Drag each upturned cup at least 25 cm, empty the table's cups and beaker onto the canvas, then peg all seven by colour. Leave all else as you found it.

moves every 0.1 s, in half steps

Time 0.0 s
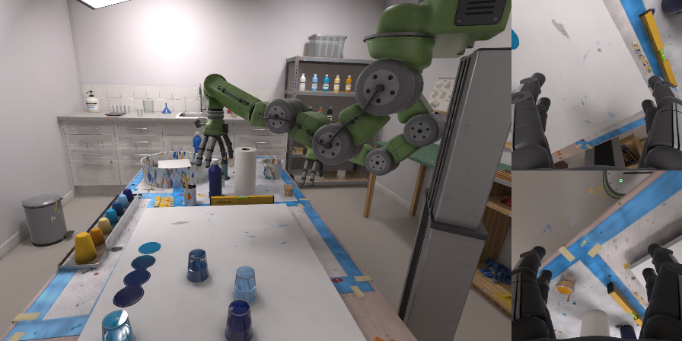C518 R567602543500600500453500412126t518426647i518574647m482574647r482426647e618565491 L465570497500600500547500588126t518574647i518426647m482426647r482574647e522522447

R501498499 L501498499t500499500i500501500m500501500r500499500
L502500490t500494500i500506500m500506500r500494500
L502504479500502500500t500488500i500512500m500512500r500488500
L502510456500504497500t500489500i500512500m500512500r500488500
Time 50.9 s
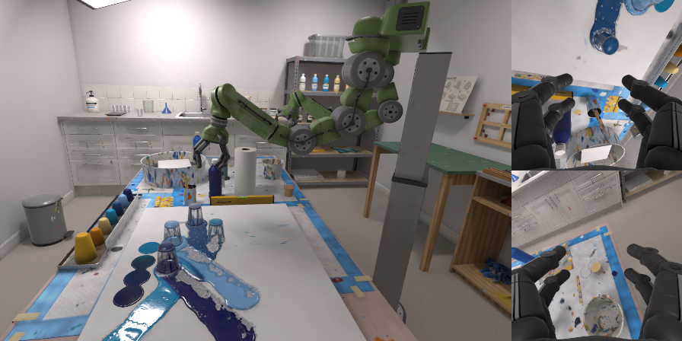C518 R546554667485553583596527500077t518453646i518547647m482547647r482453647e621548585 L459574499478598503408481466062t519539646i518461646m482462646r482539646e542547494

R474498475515456464500 L523464591492564486500
R478496477513460468500 L523462591492564486500
R485498484509470478500 L522462592492564486500
R492498491506482486500 L522462592492564486500
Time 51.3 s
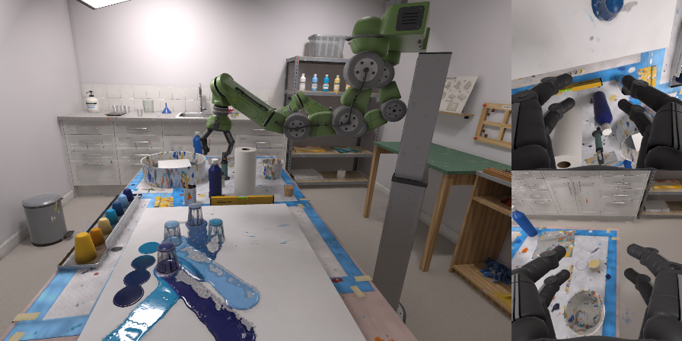C518 R541554662474550583596503528077t518453646i518547647m482547647r482453647e625548583 L464567518490599504401490512062t519539646i518461646m482462646r482539646e539536502

R497498497502492493500 L521464588492560486500
R501500499 L519468578492554488500
L516478557496540493500
L511486534499524496500
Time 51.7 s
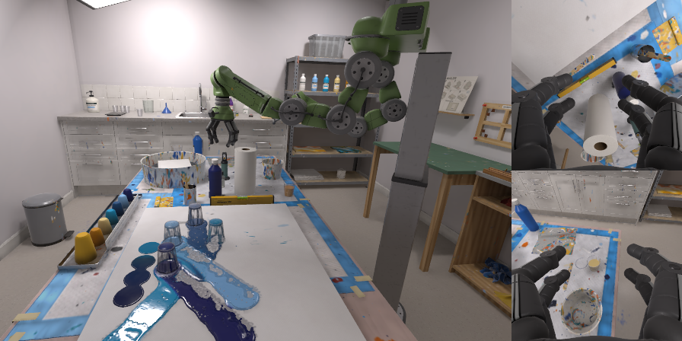C518 R540554662473550582595500532077t518453646i518547647m482547647r482453647e625548583 L468561534499600500412499548062t519539646i518461646m482462646r482539646e537525510

L508494514500510497500
hold
L503498497
hold
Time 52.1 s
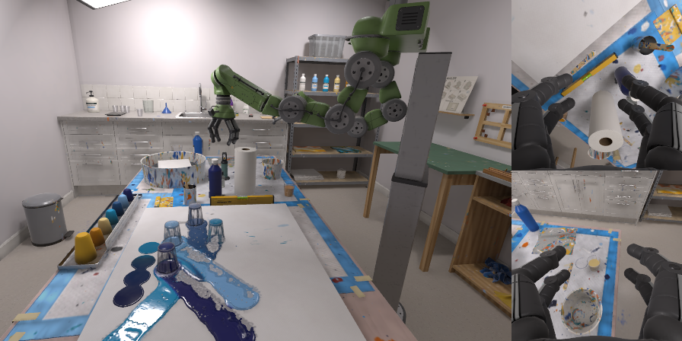C518 R540553662472550582595500532077t518453646i518547647m482547647r482453647e625548583 L468560536501600500414501552062t519539646i518461646m482462646r482539646e536523511

hold
hold
hold
R504500502
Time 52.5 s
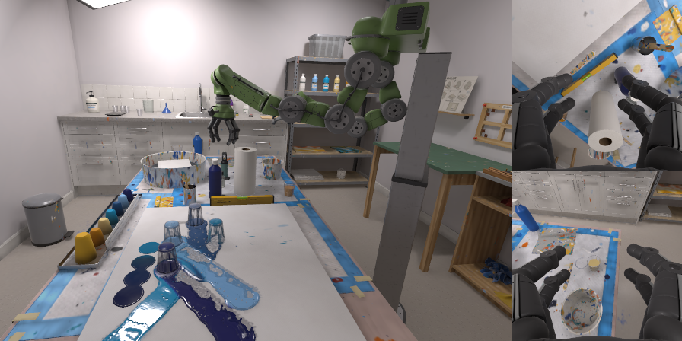C518 R540554662473550582595500532077t518453646i518547647m482547647r482453647e625548583 L468560536501600500414501552062t519539646i518461646m482462646r482539646e536523511

hold
R503498500
hold
hold
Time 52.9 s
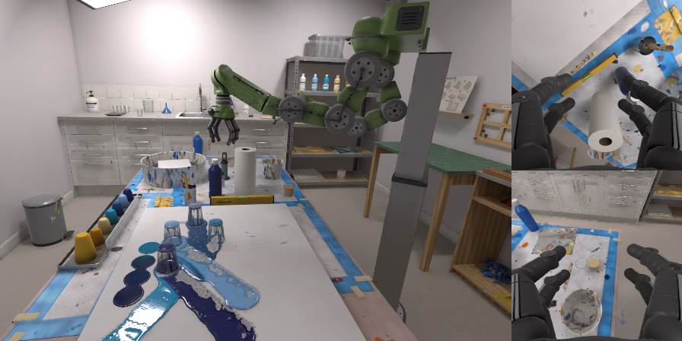C518 R541553662472550582595500532077t518453646i518547647m482547647r482453647e625548583 L468560536501600500414501552062t519539646i518461646m482462646r482539646e536523511

B495501505
B485505516
B470509531
B457513545
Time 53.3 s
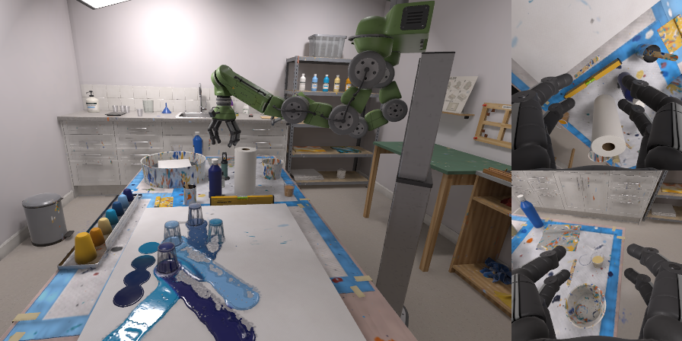C518 R538555656469551580593500536077t518453646i518547647m482547647r482453647e627548578 L471561527501600499412501548062t519539646i518461646m482462646r482539646e541523502

B447515555
B441517561
B439517562
B441517561
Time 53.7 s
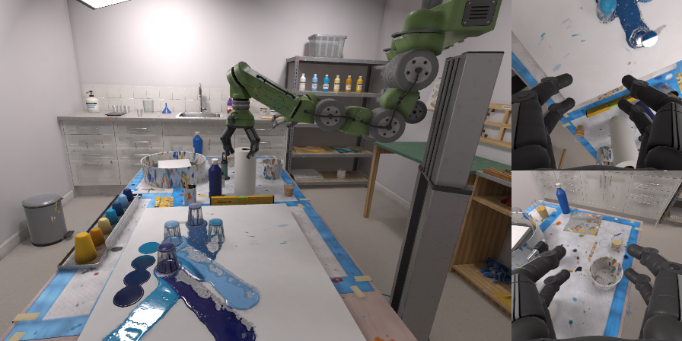C518 R536553618456550575586500551077t518453646i518547647m482547647r482453647e635548559 L491560479501600500405500533062t519539646i518461646m482462646r482539646e563523470

R497506508500500500500 B449514554
B459512544
B471508531
B485505516
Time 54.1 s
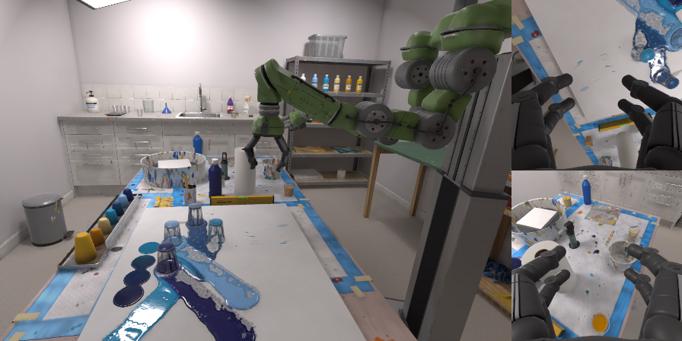C518 R537553591447550568579500562077t518453646i518547647m482547647r482453647e642548545 L512560449500600500402500520062t519539646i518461646m482462646r482539646e583523448

hold
hold
hold
hold
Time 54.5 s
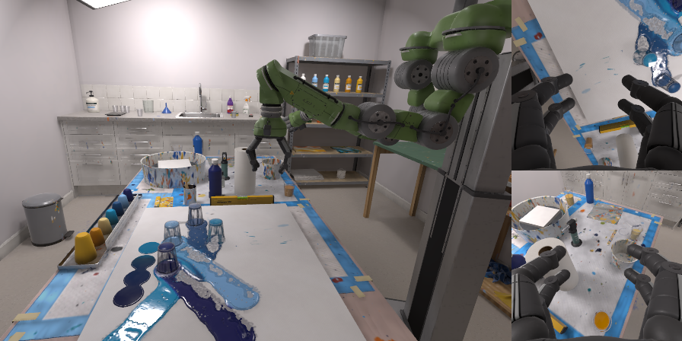C518 R536554591446550568578500562077t518453646i518547647m482547647r482453647e643548545 L511561448501600500402501519062t519539646i518461646m482462646r482539646e584523447

hold
hold
hold
R501500501
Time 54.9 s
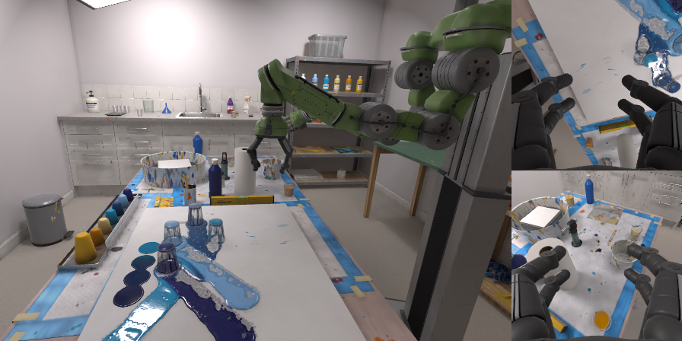C518 R537553590446550568578500562077t518453646i518547647m482547647r482453647e643548545 L512560447500600500402500519062t519539646i518461646m482462646r482539646e585523447

hold
hold
R509514495
R517532486
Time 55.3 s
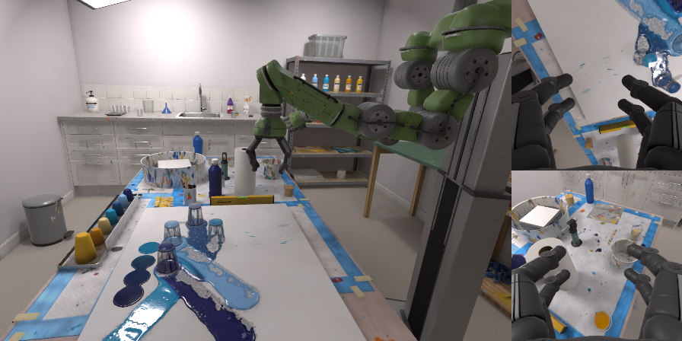C518 R537555590446550568578500562077t518453646i518547647m482547647r482453647e644549545 L511561448501600500402501519062t519539646i518461646m482462646r482539646e584523447

R527564474
R536588465
R541604461
R539608460
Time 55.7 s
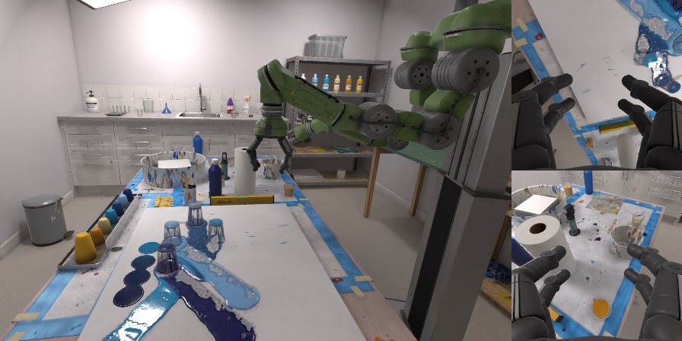C518 R543571584446550568578500562077t518453646i518547647m482547647r482453647e653554544 L512560447501600500402501519062t519539646i518461646m482462646r482539646e584523447

R539610460
R541612459
R542610457
R541606459
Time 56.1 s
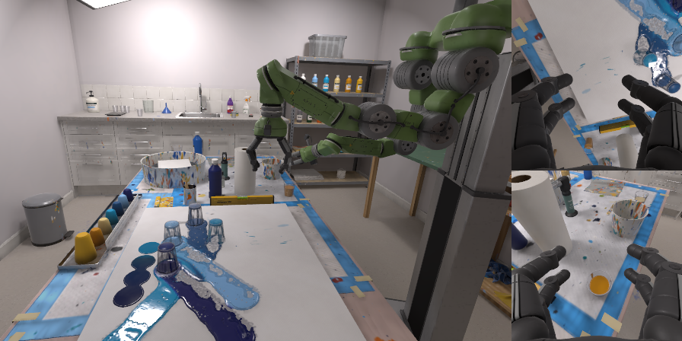C518 R551594575446550568578500562077t518453646i518547647m482547647r482453647e661559544 L512560447501600500402501519062t519539646i518461646m482462646r482539646e584523447

R539606460
R536600463
R529578470
R520550481
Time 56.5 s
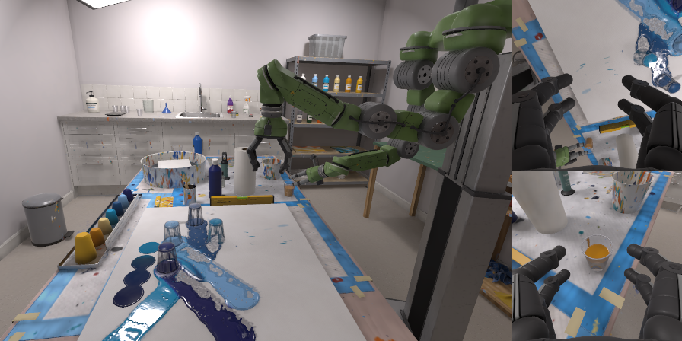C518 R558614568446550568578500562077t518453646i518547647m482547647r482453647e664562545 L512560447501600500402501519062t519539646i518461646m482462646r482539646e584523447

R512524492
hold
R501498499
hold
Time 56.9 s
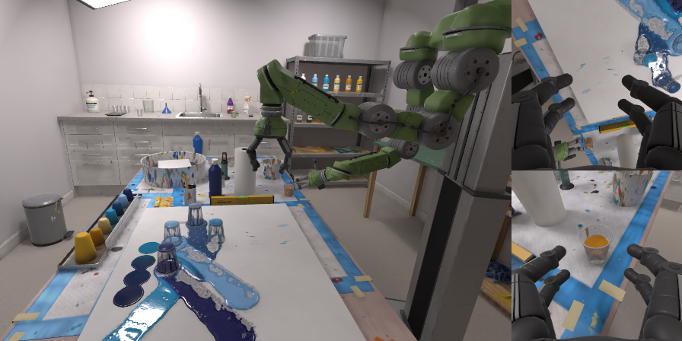C518 R559617566446550568578500562077t518453646i518547647m482547647r482453647e664563545 L512560447501600500402501519062t519539646i518461646m482462646r482539646e584523447

R501500501t500503500i500497500m500497500r500503500
R497504506t500505500i500494500m500494500r500506500
R493508513t500514499i500480498m500480498r500520498
R485518522t500502500i500497500m500497500r500503500
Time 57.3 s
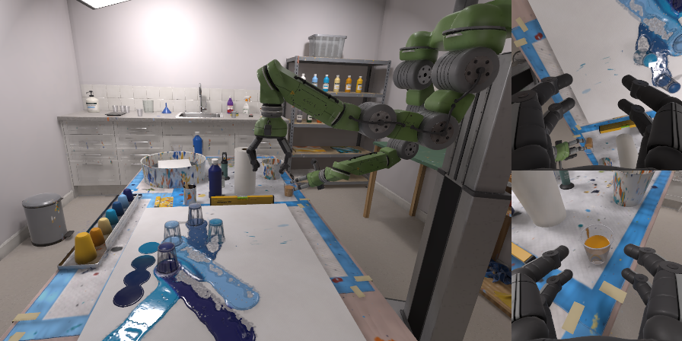C518 R558618567446550568578500562064t518460646i518540646m482540646r482460646e663563545 L512560447501600500402501519062t519539646i518461646m482462646r482539646e584523447

R478526532t500497500i500503500m500503500r500497500
R472532538
R471534539
R472534538i500502500m500502500r500498500
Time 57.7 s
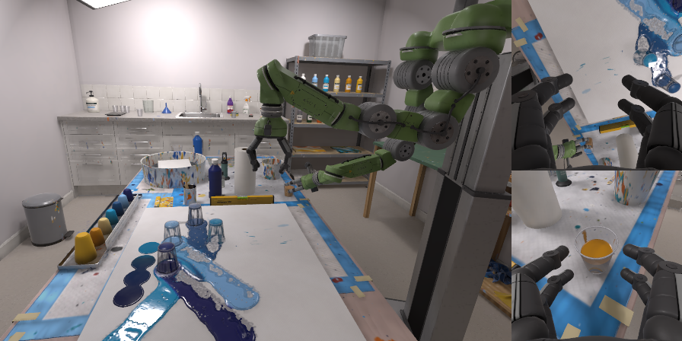C518 R553624575446550568578500562069t518457646i518542646m482542646r482458646e657565544 L512560447501600500402501519062t519539646i518461646m482462646r482539646e584523447

R475530535
R481522526
R488514517
hold
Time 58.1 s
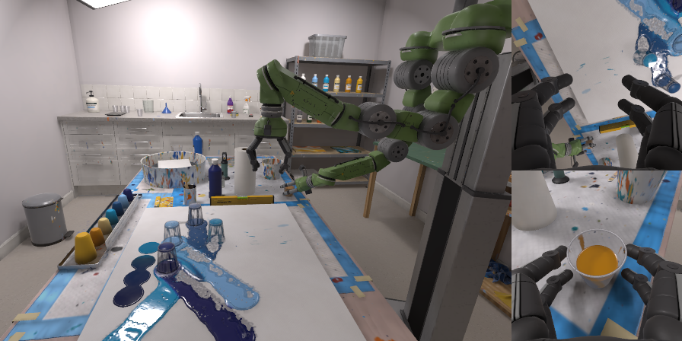C518 R548630580446550568578500562070t518457646i518543646m482542646r482457646e652566543 L512560447501600500402501519062t519539646i518461646m482462646r482539646e584523447

R501500501
hold
hold
hold
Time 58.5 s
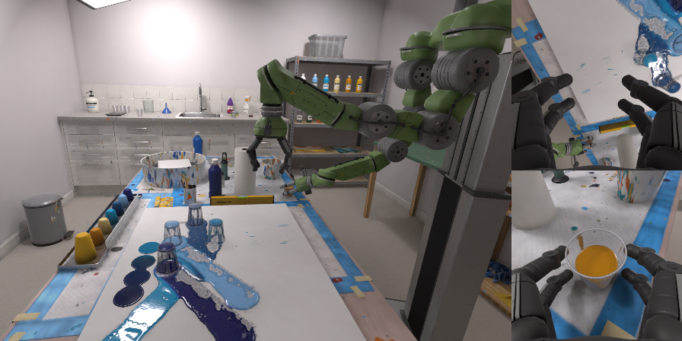C518 R548630581446550568578500562070t518457646i518543646m482543646r482457646e652566543 L512560447501600500402501519062t519539646i518461646m482462646r482539646e584523447

hold
hold
R500498500
hold
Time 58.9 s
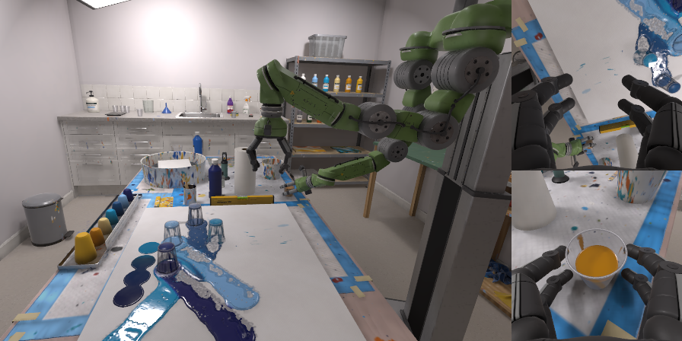C518 R548630581446550568578500562070t518457646i518543646m482543646r482457646e652566543 L512560447501600500402501519062t519539646i518461646m482462646r482539646e584523447

R501498499
hold
hold
Rt500505500i500495500m500495500r500505500
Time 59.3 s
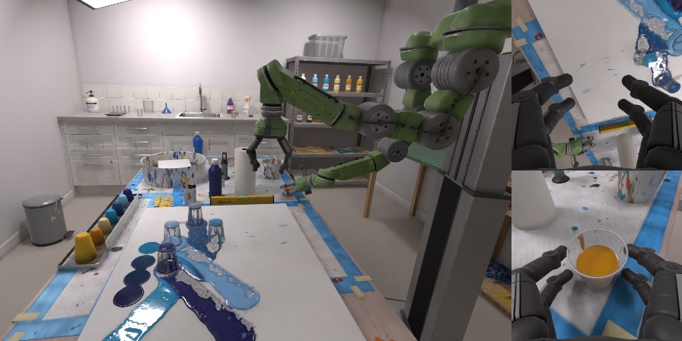C518 R548630580446550568578500562070t518457646i518543646m482543646r482457646e652566543 L512560447501600500402501519062t519539646i518461646m482462646r482539646e584523447

hold
Rt500505500i500495500m500495500r500505500
Rt500505500i500495500m500495500r500505500
Rt500505500i500495500m500495500r500505500
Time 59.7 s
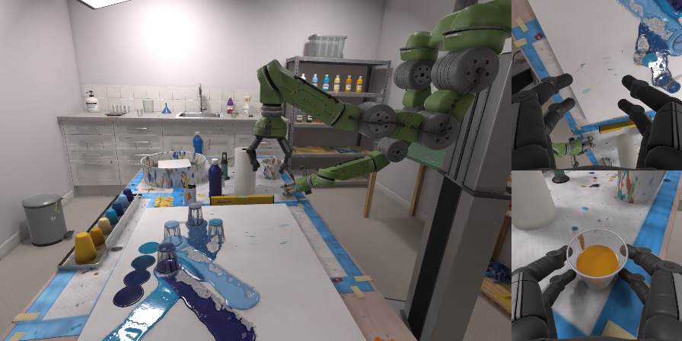C518 R548630580446550568578500562059t518463646i518537646m482537646r482463646e652566543 L512560447501600500402501519062t519539646i518461646m482462646r482539646e584523447

Rt500505500i500495500m500495500r500505500
Rt500505500i500495500m500495500r500505500
Rt500505500i500495500m500495500r500505500
Rt500499500i500501500m500495500r500505500
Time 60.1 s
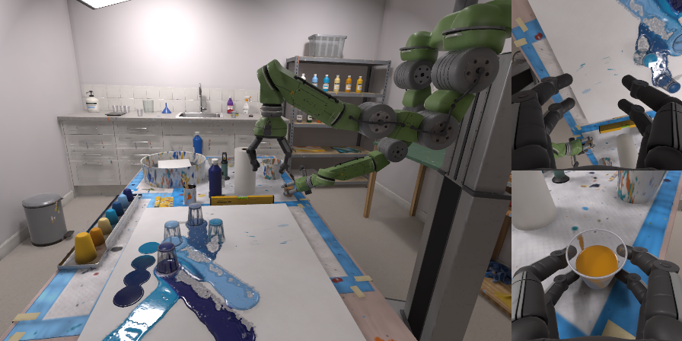C518 R548630580446550568578500562050t518468647i518533647m482532647r482468647e652566543 L512560447501600500402501519062t519539646i518461646m482462646r482539646e584523447

Rt500499500i500501500m500500501r500505500
Rt500503499i500495499m500496499r500504499
Rt500508499i500489498m500490498r500509498
Rt500511498i500484497m500485496r500514497
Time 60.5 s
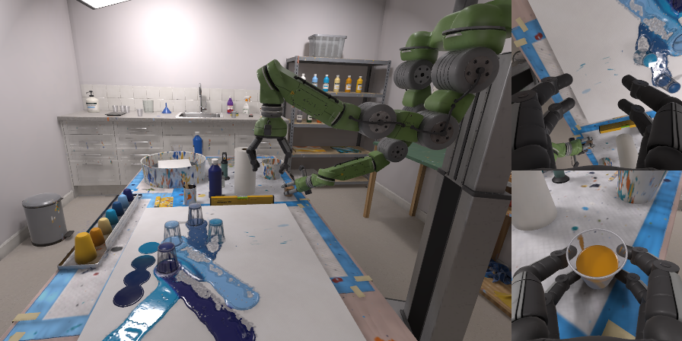C518 R548630580446550568578500562048t518468646i518533646m482531647r482470647e652566543 L512560447501600500402501519062t519539646i518461646m482462646r482539646e584523447

Rr500514496
R501492501
R503482500
R501462501
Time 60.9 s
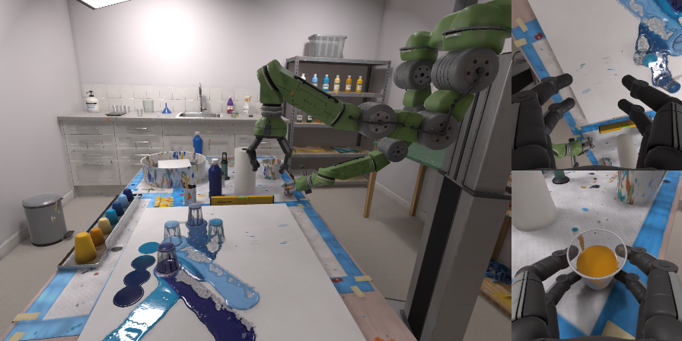C518 R548628580446550568578500562046t518470646i518532646m482530646r482472646e652566543 L512560447501600500402501519062t519539646i518461646m482462646r482539646e584523447

R501442501500502500500
R498422504
R497412506
R493404510500500500500
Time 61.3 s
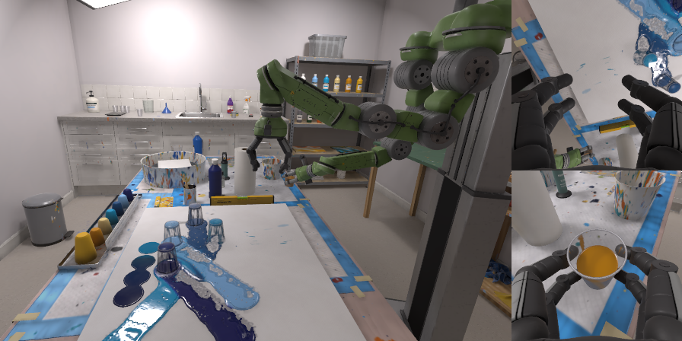C518 R547614581447550568579500562046t518470646i518532646m482530646r482472646e656563544 L512560447501600500402501519062t519539646i518461646m482462646r482539646e584523447

R487398515
R484396518
R481394518
R481394518
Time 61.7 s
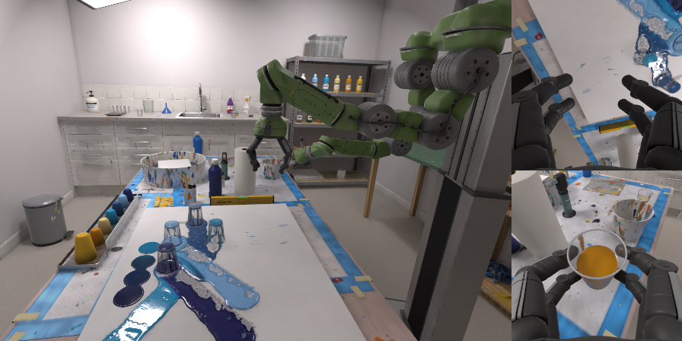C518 R544593584446550568578500562046t518470646i518532646m482530646r482472646e655559544 L512560447501600500402501519062t519539646i518461646m482462646r482539646e584523447

R481394518
R483394517
R484394518
R484396518
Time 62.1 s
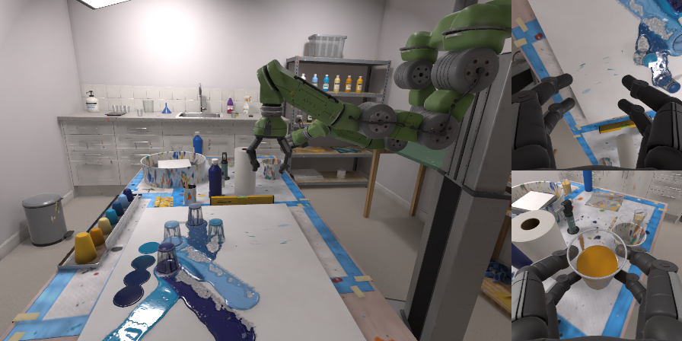C518 R540572588446550568578500562046t518470646i518532646m482530646r482472646e650554544 L512560447501600500402501519062t519539646i518461646m482462646r482539646e584523447

R483400517
R486416514
R491442511
R497466506
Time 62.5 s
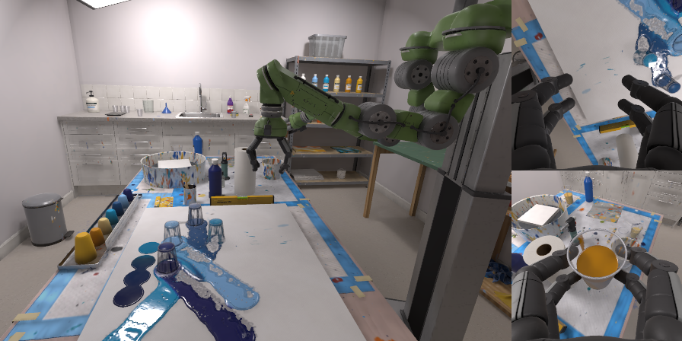C518 R537555591447550568579500562046t518470646i518532646m482530646r482472646e643549545 L512560447501600500402501519062t519539646i518461646m482462646r482539646e584523447

hold
hold
hold
B502501504
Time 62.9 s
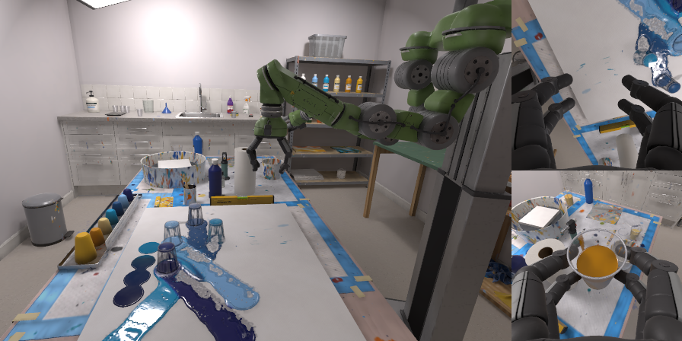C518 R536553591447550568579500562046t518470646i518532646m482530646r482472646e642548545 L512560447501600500402501519062t519539646i518461646m482462646r482539646e585523447

B508502516
B517504534
B525507551
B532509563
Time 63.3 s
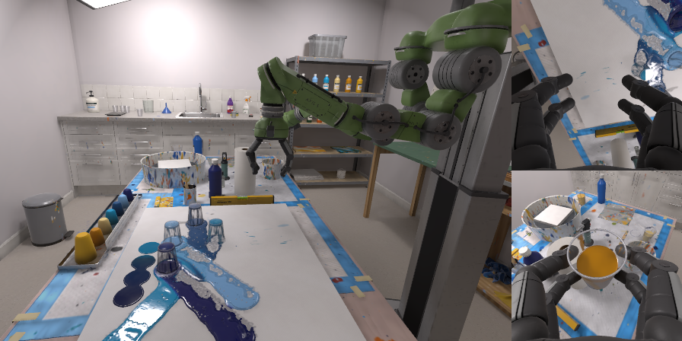C518 R524553580441550563573500568046t518470646i518532646m482530646r482472646e632548542 L511559435500600500401500511062t519539646i518461646m482462646r482539646e582523440

B535510569
B535510569
B531510563
B526508552
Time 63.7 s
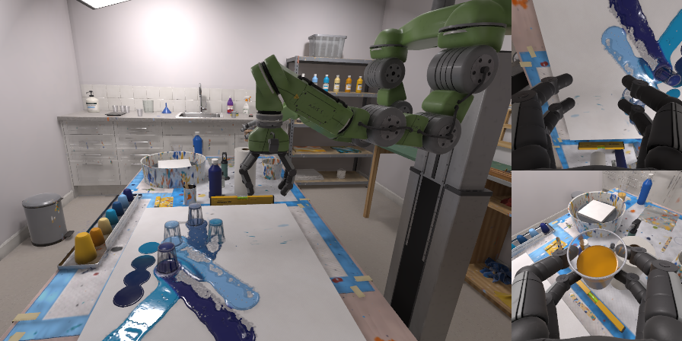C518 R492554547430551551559500581046t518470646i518532646m482530646r482472646e608548532 L508561402501600500400501492062t519539646i518461646m482462646r482539646e580523422

B518505537
R510494504 B509502519
hold
hold
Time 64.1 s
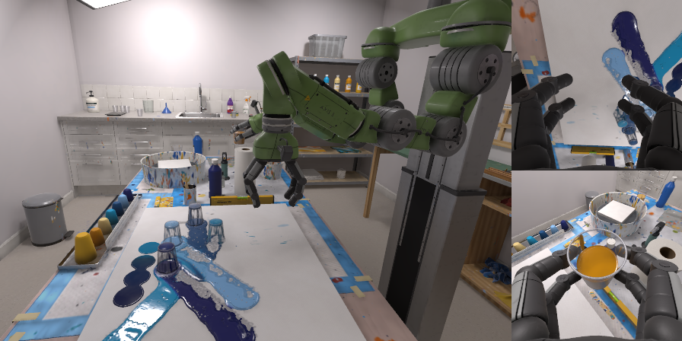C518 R485553534427550546553500585046t518470646i518532646m482530646r482472646e601548527 L511561390501600501401501485062t519539646i518461646m482462646r482539646e580523416

hold
hold
hold
hold
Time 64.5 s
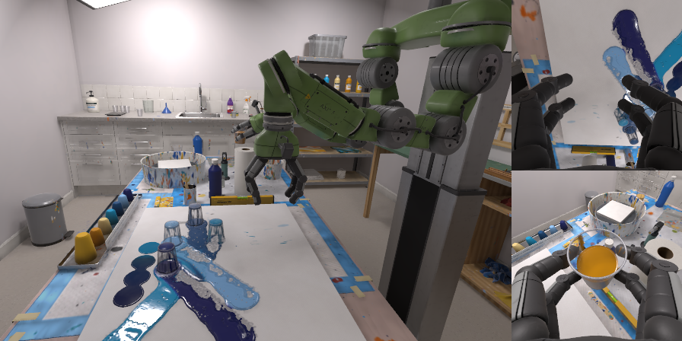C518 R485553535427550546553500585046t518470646i518532646m482530646r482472646e601548527 L511560392501600500401501485062t519539646i518461646m482462646r482539646e579523416

hold
hold
hold
R509508492500498500500 Li500499500m500499500
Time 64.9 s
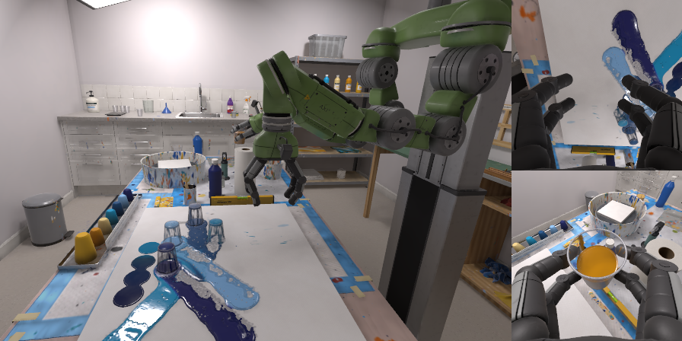C518 R485553535427550546553500585046t518470646i518532646m482530646r482472646e601548527 L511560391501600500401501485062t519539646i518461646m482462646r482539646e580523416

R515520478500496497500
R525538454502494496500r500512497
R535552436500492494500
R543564423500490494500
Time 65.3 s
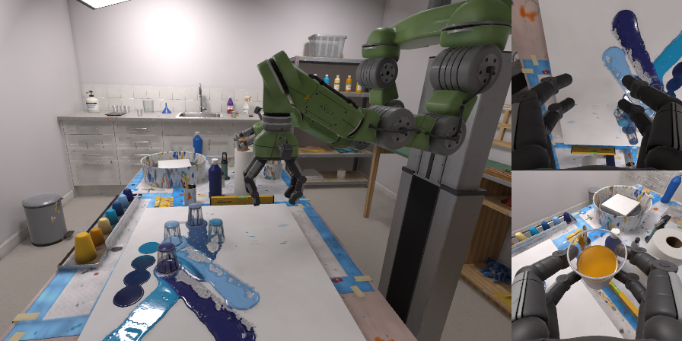C518 R490561526426552543549498587046t518470646i518532646m482530646r482472646e605550527 L511560391501600500401501485062t519539646i518461646m482461646r482539646e579523416

R546566420502490493500
R547568419502490493500
R546566420500490492500
R543568423500488492500
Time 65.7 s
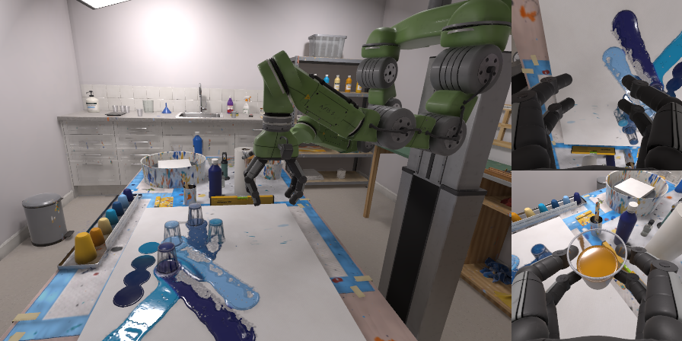C518 R499574509426555538543495590046t518470646i518532646m482530646r482472646e609553527 L511560391501600500401501485062t519539646i518461646m482461646r482539646e579523416

R540566426502486490500
R535558436505482487500
R531552448506480483500
R524546461509476478500
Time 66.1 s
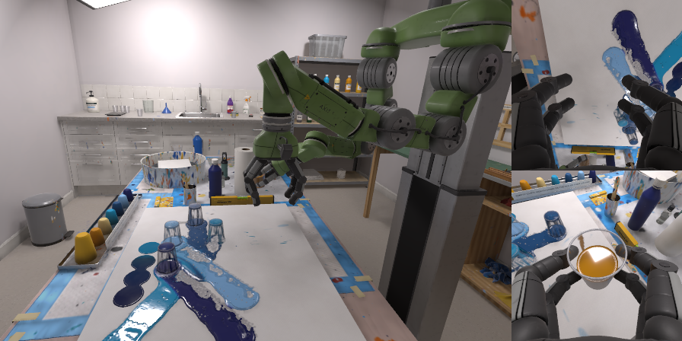C518 R506587495427560532532488594046t518470646i518532646m482530646r482472646e610555526 L511560391501600500401501485062t519539646i518461646m482461646r482539646e579523416

R519540471512472475500
R510534482516468471500
R506528492516466468500t500510498i500485497m500486497r500513497
R501524499518464466500
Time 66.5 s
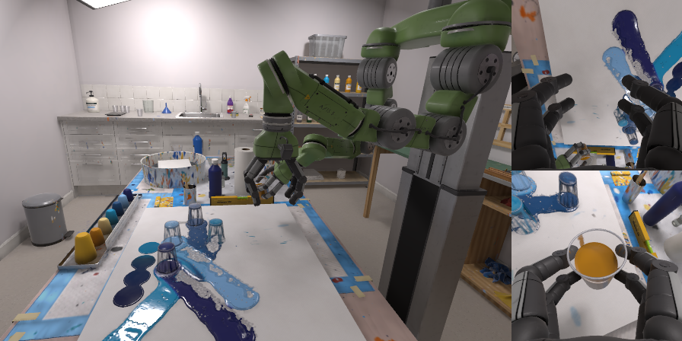C518 R509595490434571524507474596045t518470646i518531646m482530646r482472646e609553525 L511560391501600500401501485062t519539646i518461646m482461646r482539646e579523416

R501524501519464465500
R498522504522464468500
R497518503522464471500
R497514503522464474500
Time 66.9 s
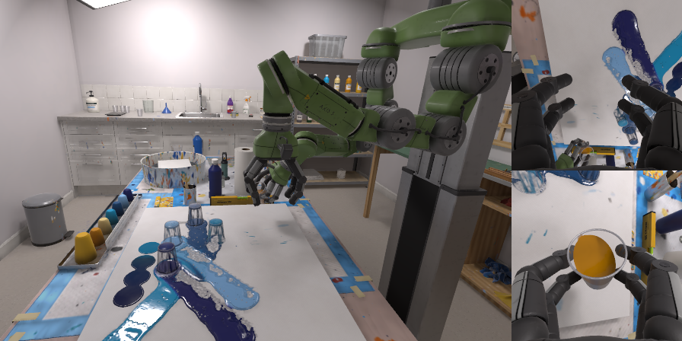C518 R508601491447582521475461589045t518470646i518531646m482530646r482472646e605551523 L511560391501600500401501485062t519539646i518461646m482461646r482539646e579523416

R494510503522466479500
R493506504523466486500
R491502503523466492500
R490500504521468493500
